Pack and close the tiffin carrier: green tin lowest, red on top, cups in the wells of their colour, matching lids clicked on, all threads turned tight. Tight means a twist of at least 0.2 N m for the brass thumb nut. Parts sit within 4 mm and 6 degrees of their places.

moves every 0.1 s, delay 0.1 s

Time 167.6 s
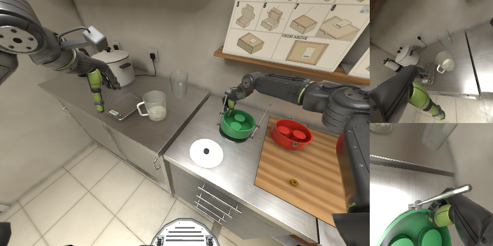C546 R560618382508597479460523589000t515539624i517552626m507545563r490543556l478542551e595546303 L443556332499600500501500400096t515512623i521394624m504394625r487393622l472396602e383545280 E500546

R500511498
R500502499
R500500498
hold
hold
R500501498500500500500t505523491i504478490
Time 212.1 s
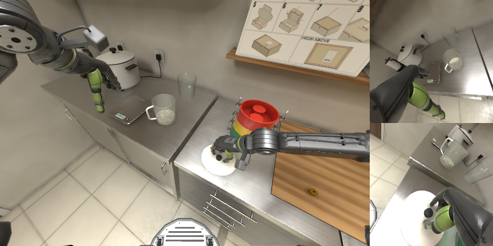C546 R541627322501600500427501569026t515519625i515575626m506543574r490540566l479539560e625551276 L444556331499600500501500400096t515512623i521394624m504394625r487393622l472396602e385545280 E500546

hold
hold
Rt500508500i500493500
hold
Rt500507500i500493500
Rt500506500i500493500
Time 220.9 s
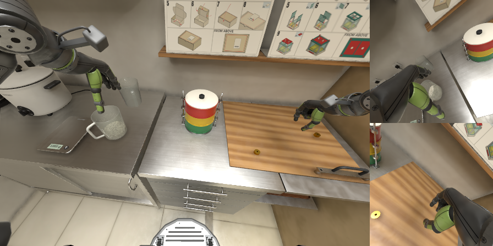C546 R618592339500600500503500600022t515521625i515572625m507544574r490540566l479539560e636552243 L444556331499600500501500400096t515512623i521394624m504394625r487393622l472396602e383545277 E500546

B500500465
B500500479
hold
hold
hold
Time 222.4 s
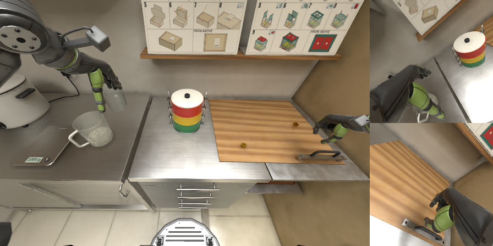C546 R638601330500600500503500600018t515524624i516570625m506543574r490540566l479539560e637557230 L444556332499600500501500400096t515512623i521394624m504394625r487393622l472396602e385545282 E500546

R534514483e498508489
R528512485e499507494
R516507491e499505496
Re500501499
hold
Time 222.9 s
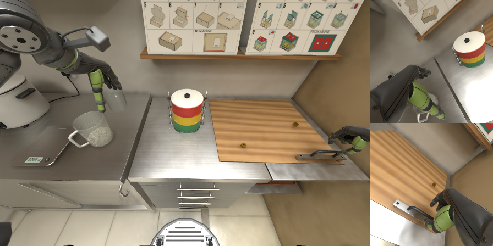C546 R653608322500600500503500600020t515523624i515572626m506543574r490540566l478539560e636561225 L444556332499600500501500400096t515512623i521394624m504394625r487393622l472396602e385545282 E500546

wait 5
R501501499
hold
hold
hold
R501512499499501501500t500505500i500494500
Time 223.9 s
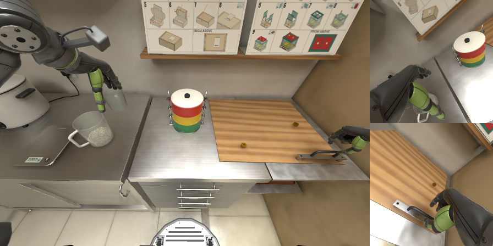C546 R653608322500600500503500600020t515523624i515572626m506543574r490540566l478539560e636561225 L444556332499600500501500400096t515512623i521394624m504394625r487393622l472396602e385545282 E500546

R501522499
R501520500t500502500i500497500
R501512499t501505499i501494498m500500499r500500499l500500499
R501506499t500501500i500498500m500501500
Rt500505499i500493499m500500499
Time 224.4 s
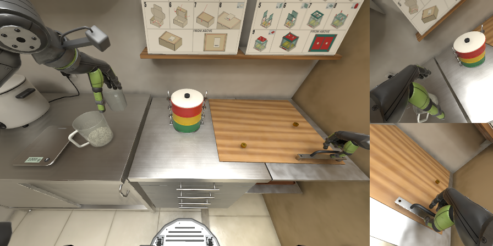C546 R653615322499600499504501600010t515529624i516564625m506543574r490540566l478539560e636560226 L444556332499600500501500400096t515512623i521394624m504394625r487393622l472396602e385545282 E500546

Rt501510497i502489497m500500497r500500497l501500497
Rt500499501i500502501m500500501r500500501l501500500
Rt500499502i500500502r500500501
Rt499497501i499502501m500500502
Rt500508498i501491497m500500498r500501498l500500499
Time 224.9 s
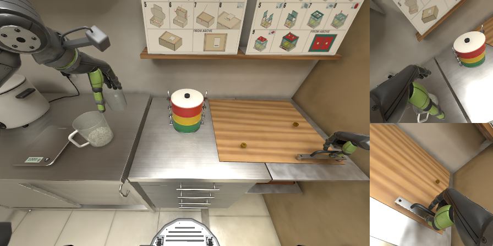C546 R653616322499600499504501600006t515531624i516561626m506544574r490540566l479539559e636560226 L444556332499600500501500400096t515512623i521394624m504394625r487393622l472396602e385545282 E500546

Rt500505500i501494500m499500500r500500501l500500501
Rt500503501i500498501m500500501r500500501l500500501
Rt500501500i500500499m500500501r500500501
Rt501506497i501494496m500500497r500500498l500501498
Rt501511496i502489495r500500497l501500497
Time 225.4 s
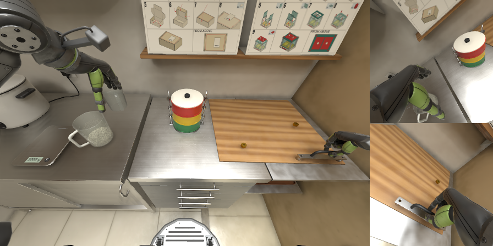C546 R653615323499600499504501600001t515535624i516557625m506544574r490540566l479539560e637560226 L444556332499600500501500400096t515512623i521394624m504394625r487393622l472396602e385545282 E500546

Ri501490496m500500497r500500497l501500497
Rt501511497i501490497m500500497r500500497l501500497
R501499499m500500497r500500497
R501498499i502489496m500500497r500500497l500500498
R501496499t501512496m500500497r500500497l500500498
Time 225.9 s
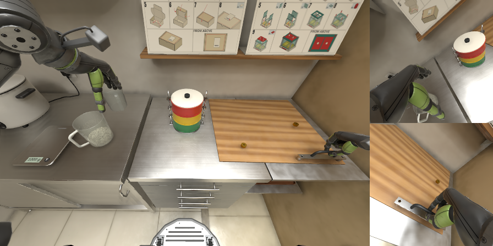C546 R653615322499600499504501600000t515536624i516556624m506544569r490540561l479539555e636560226 L444556332499600500501500400096t515512623i521394624m504394625r487393622l472396602e385545282 E500546

R500488500
R498479501i502489496m500500497r500501497l500501498
R489472504
R479470508t502512496m500500497
R468472513m500501498r499501499l500501499
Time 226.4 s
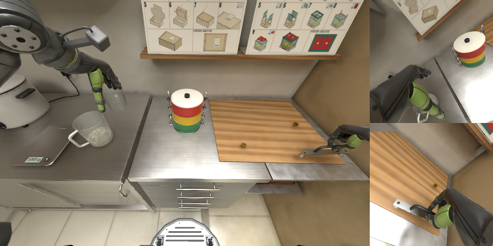C546 R649605324499600499504501600000t515536624i517556624m506544565r490541557l479540552e636560226 L444556332499600500501500400096t515512623i521394624m504394625r487393622l472396602e385545282 E500546

R460475516
R456478517
R454480517r500502499l500501499
R453482517500499501500
R453483517
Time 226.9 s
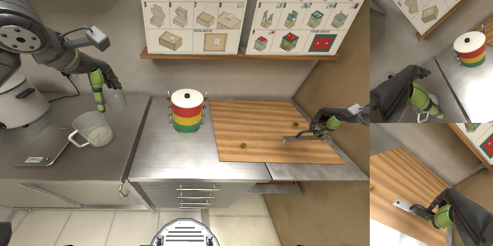C546 R628594332500600499504501600000t515536624i517556624m506545563r490542556l478542551e637555233 L444556332499600500501500400096t515512623i521394624m504394625r487393622l472396602e385545282 E500546

R454483517
R454483518e496481533
R454482518e493476535
R453482518500499501500
R454483517
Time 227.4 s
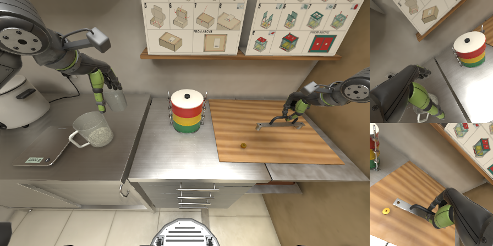C546 R599584343499600499504501600000t515536624i517556624m506545563r490543556l478542551e636547250 L444557332499600500501500400096t515512623i521394624m504394625r487393622l472396602e385545281 E500546

R453483517
R453483517
R454482517501499500500
R454482517e473475538
R454483517e469474537
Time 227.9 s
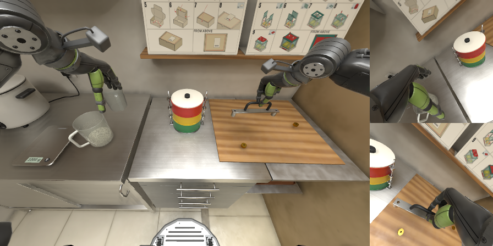C546 R573574353499600499502501600000t515536624i517556624m506545563r490543556l478542551e627535270 L444556332499600500501500400096t515512623i521394624m504394625r487393622l472396602e385545282 E500546

R454482518e466477536
R454482517500499501500e463480534
R453482517t503512496
R454482517
R454483517
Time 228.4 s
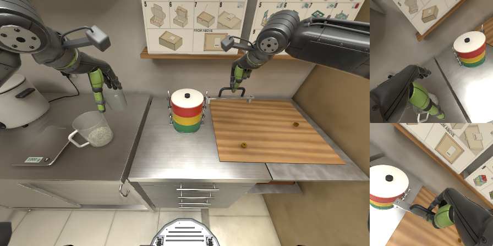C546 R546564363499600498501502600000t515536624i517556624m506545563r490543556l478542551e609523288 L444556332499600500501500400096t515512623i521394624m504394625r487393622l472396602e385545282 E500546

R454483517
R454482518e449486523
R454484517e446488520
R453486517e444493518
R455491517e444499516
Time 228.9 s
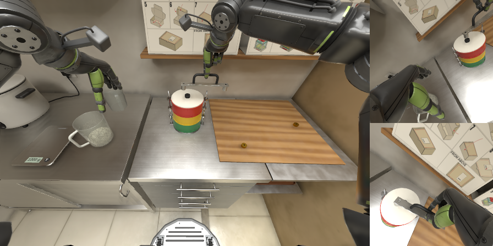C546 R520556373499600498501502600000t516536624i517556624m506545563r490543556l478542551e585517300 L444556332499600500501500400096t515512623i521394624m504394625r487393622l472396602e385545282 E500546

R463500514e452504513
R473510510e464508510
R487508505
R498502500
R502499498500499500500
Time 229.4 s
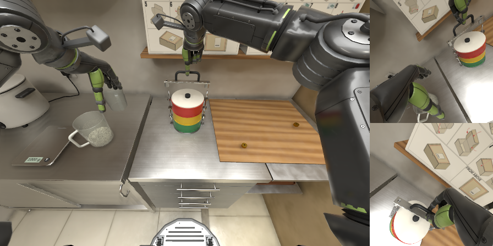C546 R505557380499600499501501600000t516536624i517556624m506545563r490543556l478542551e566518305 L445556332499600500501500400096t515512623i521394624m504394625r487393622l472396602e386545282 E500546

hold
R501499499500500500500
hold
R502500498
R502503498501501500500
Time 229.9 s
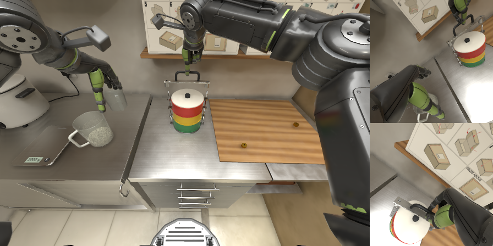C546 R504557380499600498501502600000t516536624i517556624m506545563r490543556l478542551e565519306 L445556332499600500501500400096t515512623i521394624m504394625r487393622l472396602e386545282 E500546

R502506498501501499500
R502508498501501499500
R502508498500502499500
hold
hold
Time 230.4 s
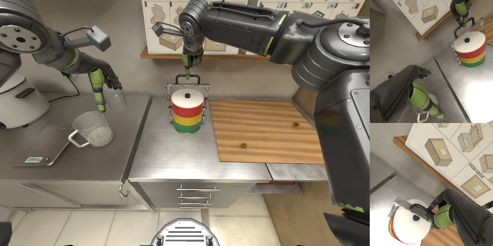C546 R505561379501600499503501600000t516536624i517556624m506545563r490543556l478542551e566519306 L445556332499600500501500400096t515512623i521394624m504394625r487393622l472396602e386545282 E500546

hold
hold
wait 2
R502499498
hold
hold
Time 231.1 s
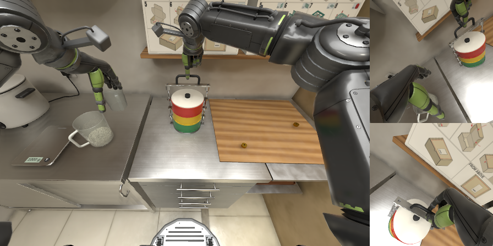C546 R505561379501600499503501600000t516536624i517556624m506545563r490543556l478542551e566520306 L445556332499600500501500400096t515512623i521394624m504394625r487393622l472396602e386545282 E500546

hold
R501502498
R501505498501500499500
R501506499
R501506499
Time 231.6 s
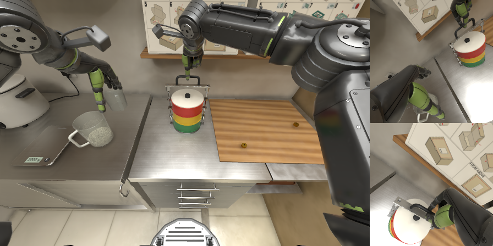C546 R505562379501600500503500600000t516536624i517556624m506545563r490543556l478542551e566520306 L445556332499600500501500400096t515512623i521394624m504394625r487393622l472396602e386545282 E500546

hold
hold
R501499498
hold
hold
R501503499
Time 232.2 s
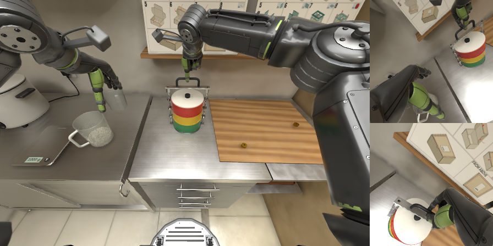C546 R505564379502600500504500600000t516536624i517556624m506545563r490543556l478542551e566521307 L445556332499600500501500400096t515512623i521394624m504394625r487393622l472396602e386545282 E500546

R501509499
R502515499
R502517498
R501514498t500508497e495504502
R501508499
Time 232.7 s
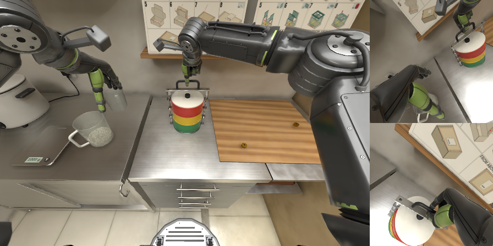C546 R505570379502600500503500600000t517541622i517551623m506545563r490543556l478542551e567523308 L445556332499600500501500400096t515512623i521394624m504394625r487393622l472396602e386545282 E500546

R501503498t498495502i498506502m500498511r500497510l501497509
Rt499500500i499501500m500498510r500497509l501497508
Rt500506498i501495498m500500504r500499504l501499503
Rt501510496i502489496m500500497r500500497l501500498
Rt501509497r500500497
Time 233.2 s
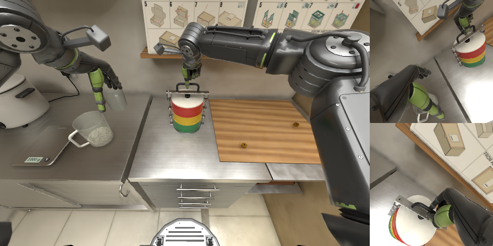C546 R505572379502600500503500600000t515540623i517553624m506544571r490540563l479540557e567523308 L445556332499600500501500400096t515512623i521394624m504394625r487393622l472396602e386545282 E500546

R501499499500499500500i501492497m500500497r500500497l500500498
R501500498m500500497r500500497l500500498
R502503498t501508497m500500497l500501498
R502505498t500496502i499505502m500500507r500500507l500500505
R501504499t500501500i500500501m500500507r500500506
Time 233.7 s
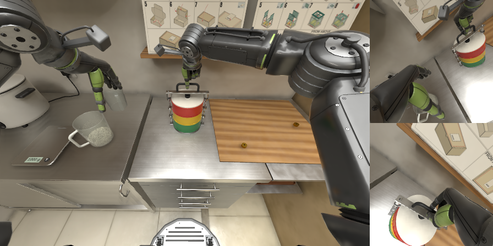C546 R505573379502600500503500600000t516541622i517552623m507543566r490540559l479540554e567524308 L445556332499600500501500400096t515512623i521394624m504394625r487393622l472396602e386545282 E500546

R501501499t501507498i501494498m500501502r500501502l500500501
Rt501511496i502489495m500500497r500500497
Rr500500497
Rt500508497i501493497m500500498l501500499
Rt500501500i500501501m500500502r500500502l500500502
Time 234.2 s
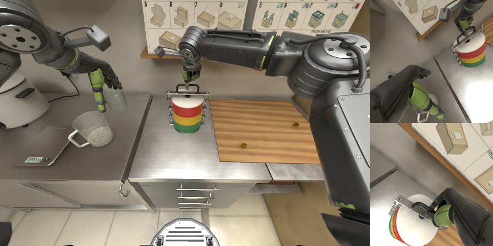C546 R505574379502600500503500600000t516541623i517551623m507543570r490540562l479540556e567524308 L445556332499600500501500400096t515512623i521394624m504394625r487393622l472396602e386545282 E500546

Rt500490502i499510502l500499502
Rt500485501i499515501m500499503l500499502
Rt500485501i499514501m500500502r500500502l500500502
Rt500492500i499508500m500500502r500500502
hold
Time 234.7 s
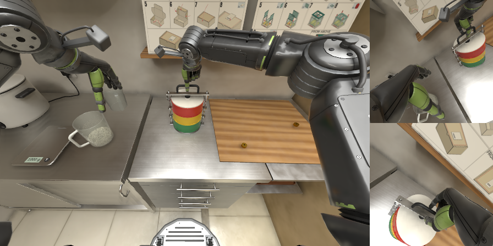C546 R505574379502600500503500600014t515526624i516567625m507543573r490540565l478539559e567524308 L445556332499600500501500400096t515512623i521394624m504394625r487393622l472396602e386545282 E500546

hold
R501498498
R501488498
R502476499
R502471499
R501474498
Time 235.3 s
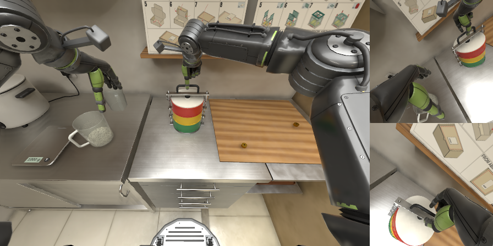C546 R505569379502600500503500600016t515525624i515568625m507543574r490540565l478539559e567522307 L445556332499600500501500400096t515512623i521394624m504394625r487393622l472396602e386545282 E500546

R501483498
hold
hold
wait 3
Rt499496501i500506501m499500504
Rt499485502i500518502m499504521
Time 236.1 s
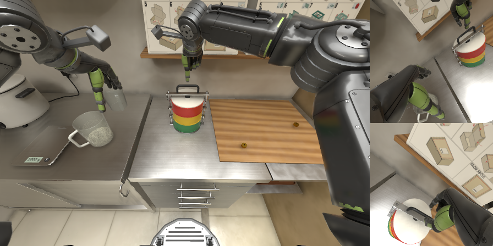C546 R505562379502600500503500600016t515525624i515568625m507543574r490540565l478539559e566520306 L445556332499600500501500400096t515512623i521394624m504394625r487393622l472396602e386545282 E500546

Rt500473501i503525501m498525542
Rt500469498i507528498m499549544
Rt501478497i506518498m500557526
Ri505510498m502535507
Rt500496499m502517500
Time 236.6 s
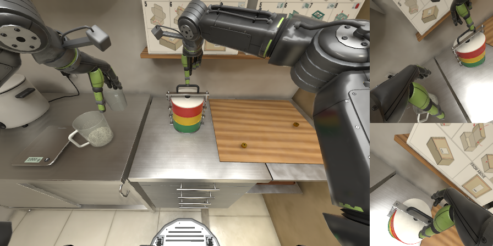C546 R505562379502600500503500600089t515491624i521603625m505589626r490540565l478539559e566520306 L445556332499600500501500400096t515512623i521394624m504394625r487393622l472396602e386545282 E500546

hold
R503500498t500505501i501494501m500493500
R513506497t500512502i500488501m500489500e506499499
R526513496t500515501i500487500m500489500e519501498
R536518495500499500500t500512500i500490500m500488500e528505497
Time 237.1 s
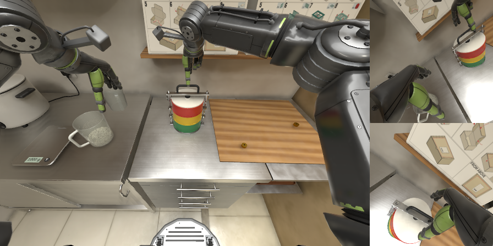C546 R507563379502600500502500600089t515494624i524598626m506597625r490540565l478539559e568520306 L445556332500600500501500400096t515512623i521394624m504394625r487393622l472396602e386545282 E500546

R542522494t500509500i500489500m500488500
R544524493t500511500i500488500m500488500
R544525492500499500500t500511500i500490500m500495500 L501499499
R544525489i500495500m500495500e535510489
R544525486500499500500t500502500i500498500m500496500e534509486
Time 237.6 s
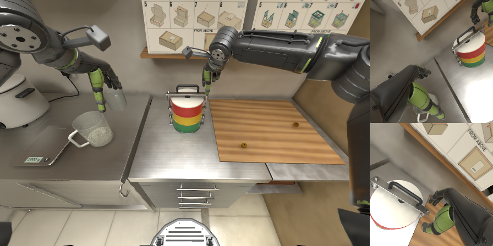C546 R528575376502600500501500600052t515513625i523579626m506581626r490540565l478539559e589525302 L445556332499600500501500400096t515512623i521394624m504394625r487393622l472396602e386545282 E500546

R542526483i500498500m500498500e534512484
R541527480500499501500t500505499i500496499m500497499r500500499l501500499e533514482
R538526476t500503499i500498499r500500501l501500500
R536525473499499500500t499500500i500501500m500499500
R533526469499499500500t500498500l500500501
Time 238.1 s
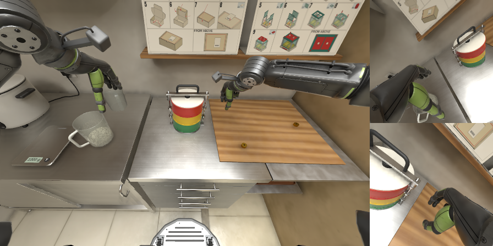C546 R550590367501600501499499600041t515519624i523574625m506576625r490540565l479539559e609532291 L444556332500600500501500400096t515512623i521394624m504394625r487393622l472396602e385545281 E500546

R530526467500499500500
R529527465500499500500
R527527465e522513472
R524530467499499501500e519513473
R522532470
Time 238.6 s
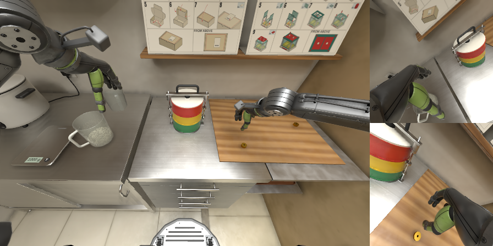C546 R567605350502600500498500600044t515517624i523576625m506576625r490540566l479539560e625541275 L444556332500600500501500400096t515512623i521394624m504394625r487393622l472396602e385545282 E500546

R517533477500499500500
R511530486
R505518493
hold
R501500499
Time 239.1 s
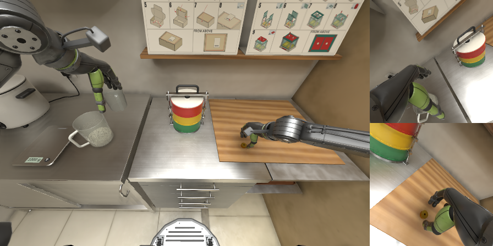C546 R574620340501600500496500600044t515517624i523576625m506576625r490540566l479539560e631549266 L444556332499600500501500400096t515512623i521394624m504394625r487393622l472396602e385545282 E500546

hold
hold
hold
R501500500
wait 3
R502512499t500503500i500499500m500498500r500500499
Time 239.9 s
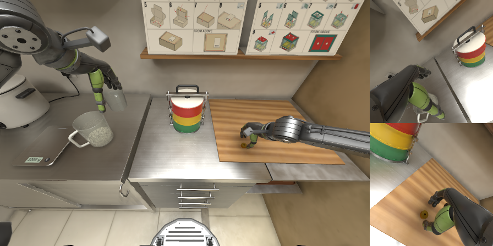C546 R574621340501600500496500600044t515517624i523576625m506576625r490540566l479539560e631549266 L444556332499600500501500400096t515512623i521394624m504394625r487393622l472396602e385545282 E500546

R502523499t500508499i500496499m500496499r500500498l500500498
R501521499t500503500i500499500m500499500r500500499l500499500
R501511499500500501500t500499500r500500501
R501504499t500497501l500500501
hold
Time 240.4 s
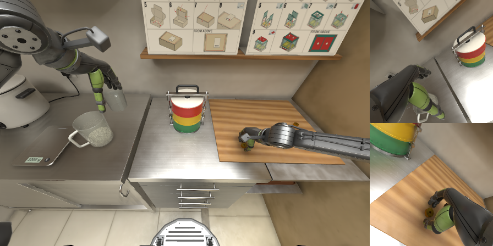C546 R574629340501600500496500600039t515520624i524575625m506574625r490540566l479538560e630551268 L444556332499600500501500400096t515512623i521394624m504394625r487393622l472396602e385545282 E500546

hold
R501500499
Rt500506500i500495500m500495500
hold
Rt500505500i500495500m500495500
Rt500505500i500495500m500495500
Rt500504500i500495500m500495500
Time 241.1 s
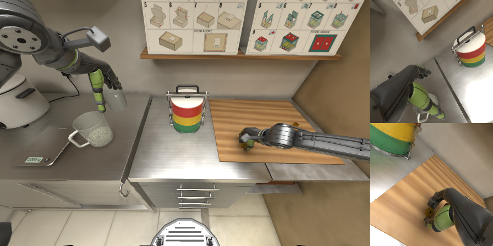C546 R574629340501600500496500600031t515524625i523571625m506570625r490540566l479539560e630551268 L444556332499600500501500400096t515512623i521394624m504394625r487393622l472396602e385545282 E500546

Rt500505500i500495500m500495500
Rt500505500i500495500m500495500
Rt499500500i500495500m500498500
Ri500495500m500500499
Rt500507498i500499499m500497498r500500499
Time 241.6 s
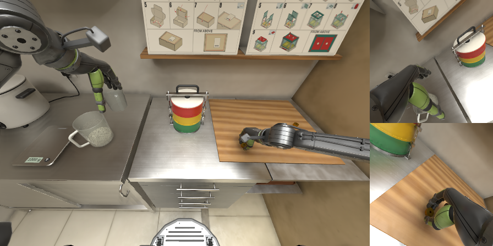C546 R574629340501600500496500600020t515528625i524563626m506564626r490540566l479539560e630551268 L444556332499600500501500400096t515512623i521394624m504394625r487393622l472396602e385545282 E500546

Rt501514496i499498498m500495498r500500497l501500497
Rt502511497i499499499
R501498499t501510497i499496499r500500497
R500489500t501510498m500494498r500500497l501500497e498492503
R498479501500499500500
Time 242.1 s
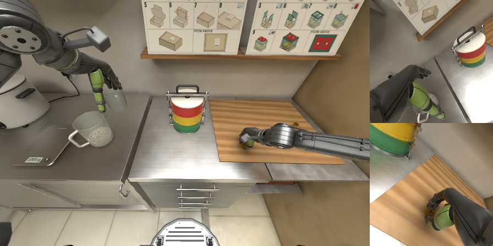C546 R574629340501600500496500600018t516531624i523563625m506564625r490540563l479539557e630551268 L444556332499600500501500400096t515512623i521394624m504394625r487393622l472396602e385545282 E500546

R490471502t500510498r500500497l500500498
R482468504500499500500r500500497l500500498
R472466507500498500500
R466466509500497500500r499501498l500501498
R461467510500497500500e477479532
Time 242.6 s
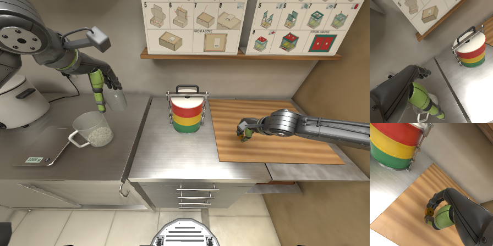C546 R566614342501600500494500600018t516530625i523563625m506564625r491540559l479539553e628545272 L444557332499600500501500400096t515512623i521394624m504394625r487393622l472396602e385545282 E500546

R460469510500498500500e471476534
R459470510500498500500r500501499l500501499e470477532
R459471510500497500500e468480530
R459471511500496500500e465480528
R458472511500497500500m500493498r500501499l500501499e464481526
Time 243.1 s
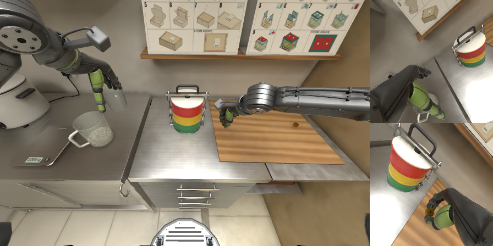C546 R543597348501600500489501599018t516530625i523563625m506564625r490541557l478541552e614534288 L444556332499600500501500400096t515512623i521394624m504394625r487393622l472396602e385545282 E500546

R458471511500497501500e463482523
R458471510500497501500e461483521
R459471510501497500500e459484519
R459471511501497500500e459485516
R459471511500497500500e458487514
